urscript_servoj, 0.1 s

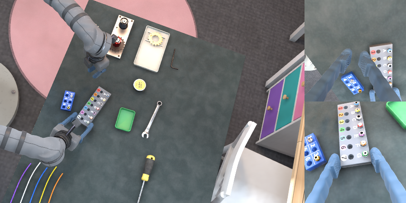R joints 56 7 -39 27 108 -79 -65, 704 -52 23, 12 73 -67, 99 -17 0, 59. L joints 60 9 -46 54 86 -123 -46, 668 136 93, 0 0 -100, 88 -47 0, 15. Camera 875 -466 1576, 3 37 -93, 91 37 18
servoj([0.9745, 0.1292, -0.6752, 0.4671, 1.8845, -1.3813, -1.1282]) # right
rq_move(134) # right
servoj([1.0530, 0.1649, -0.8072, 0.9447, 1.5079, -2.1446, -0.8060]) # left
rq_move(225) # left

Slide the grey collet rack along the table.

servoj([0.9746, 0.0658, -0.6969, 0.4693, 1.8240, -1.2883, -1.0838]) # right
rq_move(146) # right
servoj([1.0458, 0.1504, -0.8145, 0.9362, 1.4906, -2.1247, -0.7994]) # left
